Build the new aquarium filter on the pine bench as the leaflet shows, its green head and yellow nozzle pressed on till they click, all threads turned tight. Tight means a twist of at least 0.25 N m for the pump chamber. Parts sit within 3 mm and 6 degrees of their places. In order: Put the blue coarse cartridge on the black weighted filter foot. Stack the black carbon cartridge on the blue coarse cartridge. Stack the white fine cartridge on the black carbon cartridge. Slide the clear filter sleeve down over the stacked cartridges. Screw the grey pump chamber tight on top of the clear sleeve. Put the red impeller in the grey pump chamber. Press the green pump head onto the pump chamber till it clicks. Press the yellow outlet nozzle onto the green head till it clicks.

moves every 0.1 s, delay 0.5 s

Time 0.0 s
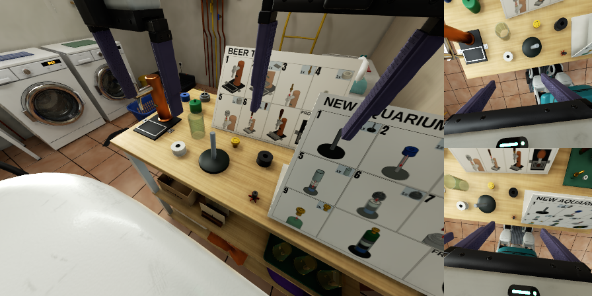C546 R530535299500600500586500449128e576480241 L464540321500600500586500449128e397488291 E531546

hold
R500498500 L500498500
R500492500e500492500 L500492500e500492500
R500484500e500483500 L500484500e500484500
R500478500e500479500 L500478500e500479500
R500474500e499479500 L500474500e501478499
R500476500e499479500 L500476500e501478499
R500479500e499479500 L500479500e500479499
R500481500e500480500 L500481500e500480500
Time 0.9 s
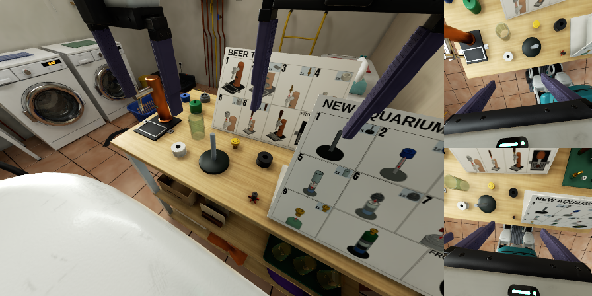C546 R530534299500600500586500449128e576480241 L464539321500600500586500449128e397487291 E531546

R500481500e500480500 L500481500e500480500
R500481500e501480500 L500481500e500480500
R500480500e501480500 L500480500e500480500
R500480500e500480500 L500480500e500480500
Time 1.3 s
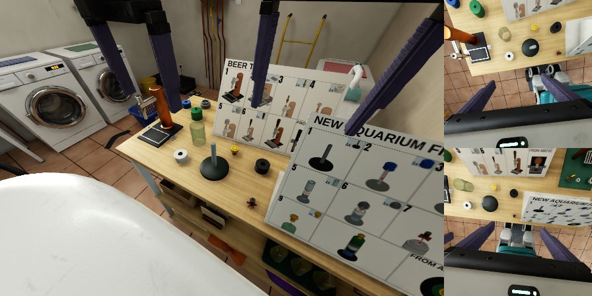C546 R530533300500600500586500449128e576481241 L464538321500600500586500449128e397488290 E531546

R500483500e501481500 L500483500e499481501
R500489500e502484500 L500489500e498485502
hold
L500500500
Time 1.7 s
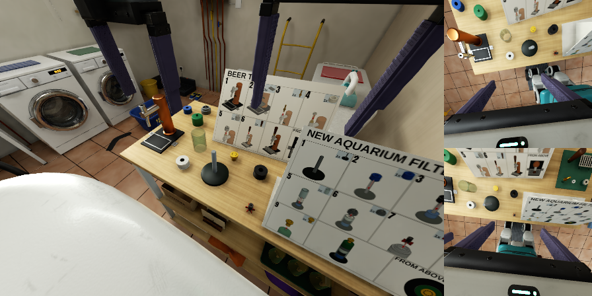C546 R530533300500600500586500449128e576481241 L464538321500600500586500449128e397488290 E531546

R500500500
hold
hold
B500500499
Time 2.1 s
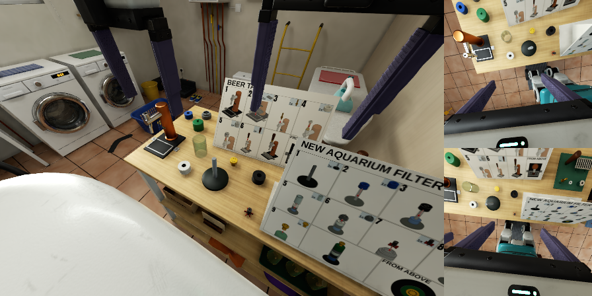C546 R530535299500600500586500449128e576480242 L464540321500600500586500449128e397487291 E531546

B500500495
B500500489
B500500481
B500500474
R501500500 L501500500 B500500468
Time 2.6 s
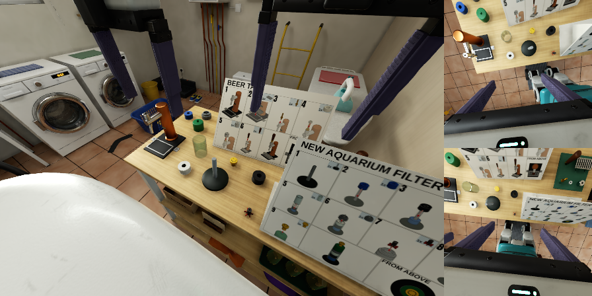C546 R530535299500600500586500449128e577480241 L464540321500600500586500449128e397488291 E531546

B500500462
B500500456
B500500450
B500500444
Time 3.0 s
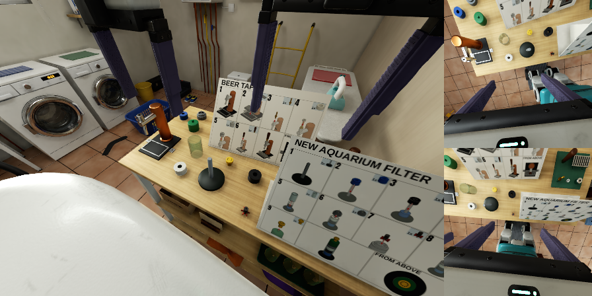C546 R530535299500600500586500449128e576480242 L464540321500600500586500449128e396488290 E531546

B500500439
L501500500 B500500435
B500500431
R501500499 B500500427
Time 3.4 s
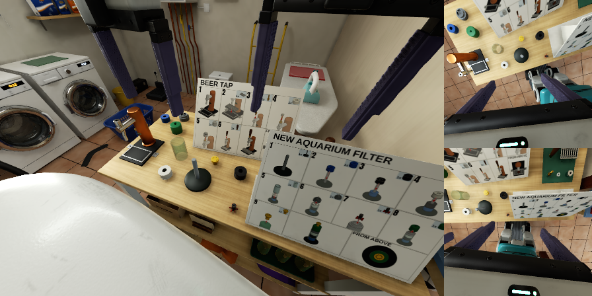C546 R530535299500600500586500449128e577480241 L464540321500600500586500449128e397487291 E531546

B500500424
B500500422
B500500420
B500500418
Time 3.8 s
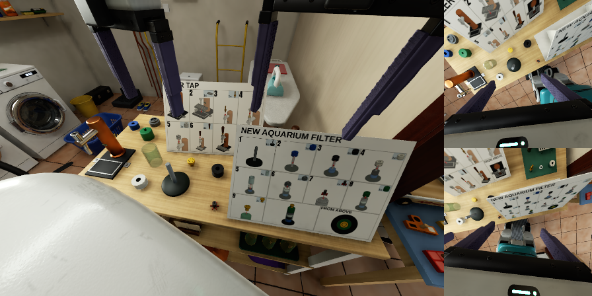C546 R530535299500600500586500449128e576480244 L464540321500600500586500449128e395487288 E531546

B500500416
B500500416
B500500416
B500500417
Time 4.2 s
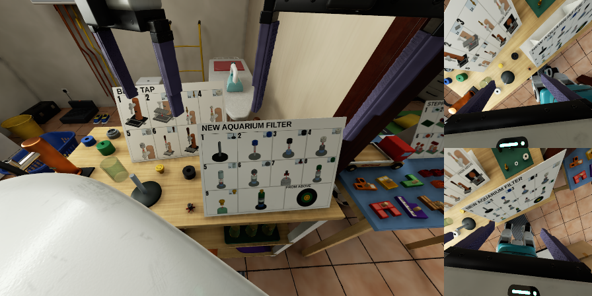C546 R531535299500600500586500449128e576480244 L464540321500600500586500449128e395487288 E531546

B500500419
B500500421
B500500423
B500500426
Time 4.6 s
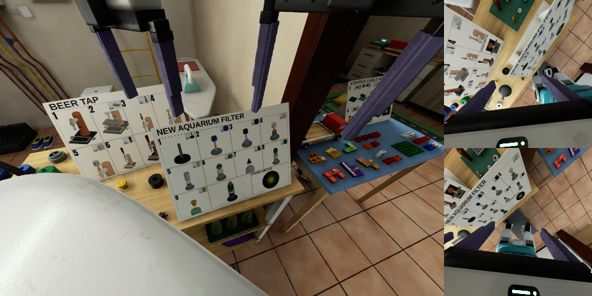C546 R531535299500600500586500449128e576480244 L464540321500600500586500449128e395487288 E531546

B500500429
B500500433
B500500438
B500500443
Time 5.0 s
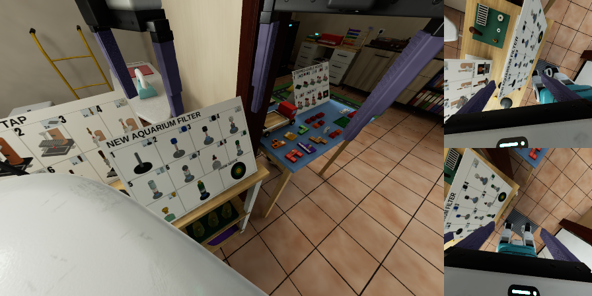C546 R531535299500600500586500449128e577480241 L464540321500600500586500449128e397487291 E531546

R499500500 B500500448
B500500453
B500500459
L499500500 B500500466
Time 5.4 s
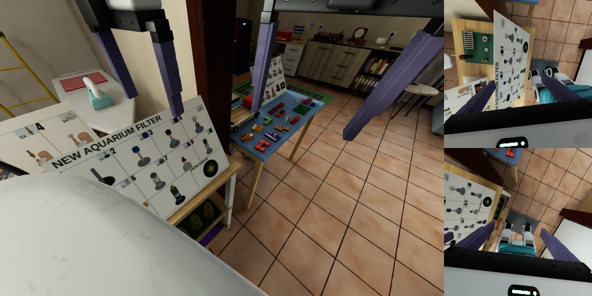C546 R531535299500600500586500449128e576480243 L464540321500600500586500449128e395487289 E531546

B500500472
B500500479
B500500486
R499500501 L499500500 B500500492
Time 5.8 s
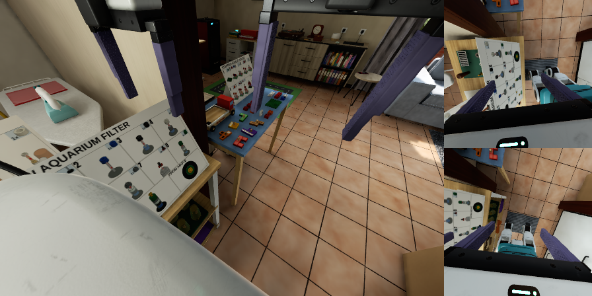C546 R530535299500600500586500449128e576480243 L464540321500600500586500449128e396487289 E531546

B498500497
B493500500
B485500501
B477500500
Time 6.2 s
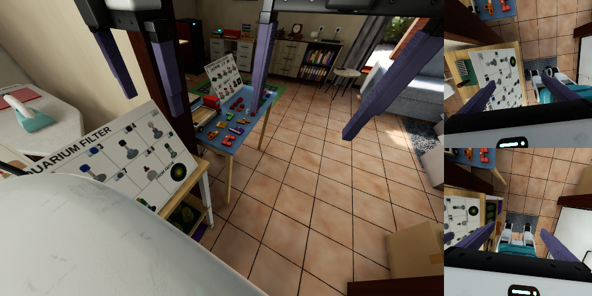C546 R530535299500600500586500449128e577480242 L464540321500600500586500449128e396487290 E531546

B469500500
B462500500
B455500500
B450500500
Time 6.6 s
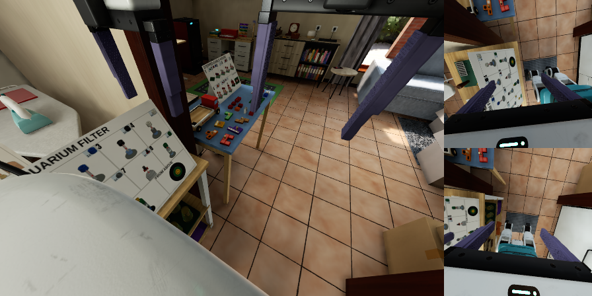C546 R530535300500600500586500449128e577480242 L464540321500600500586500449128e397487291 E531546

B444500500
B440500500
B436500501
B433500501
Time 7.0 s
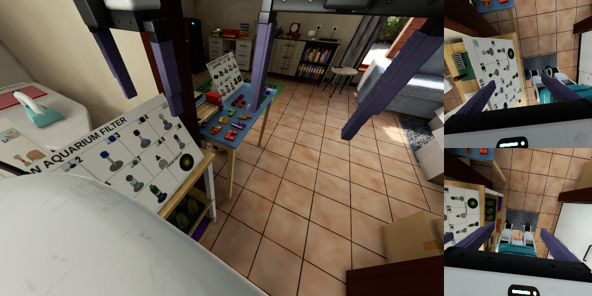C546 R530535300500600500586500449128e578480243 L464540321500600500586500449128e398488293 E531546

B431500500
B430500500
B430500500
B430500500
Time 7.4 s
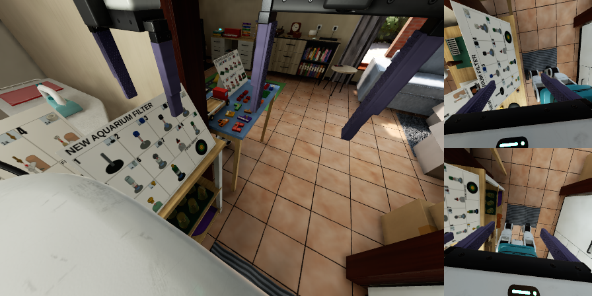C546 R530535300500600500586500449128e578480244 L464540321500600500586500449128e398488294 E531546

B431500500
B434500500
B438500500
B442500501
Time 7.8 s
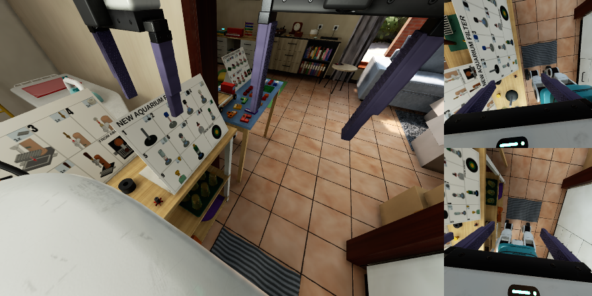C546 R530535300500600500586500449128e578480245 L464540321500600500586500449128e399488294 E531546

B446500501
B452500500
B458500500
B465500500
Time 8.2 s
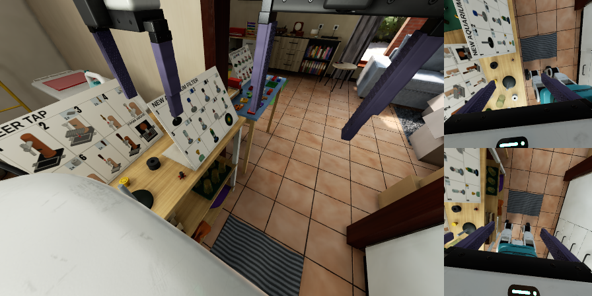C546 R530535300500600500586500449128e578480245 L464540321500600500586500449128e399488294 E531546

B472500500
B479500500
B487500500
B495500501
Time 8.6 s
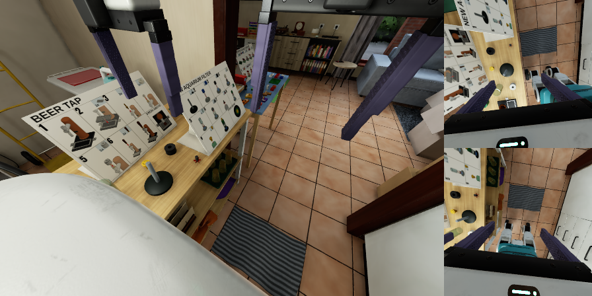C546 R530535300500600500586500449128e578480244 L464540321500600500586500449128e398488293 E531546

B500500511
B501500526
L499500500 B500500535
R498499499 B499500532
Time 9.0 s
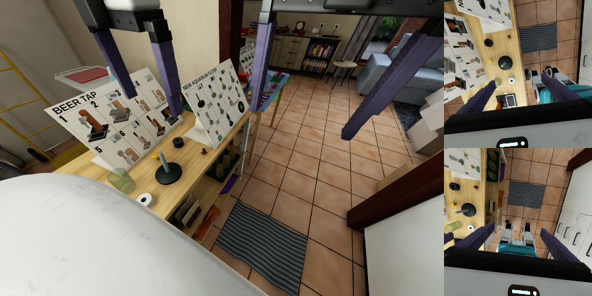C546 R530535300500600500586500449128e577480242 L464540321500600500586500449128e397488292 E531546

B499500518
hold
hold
hold
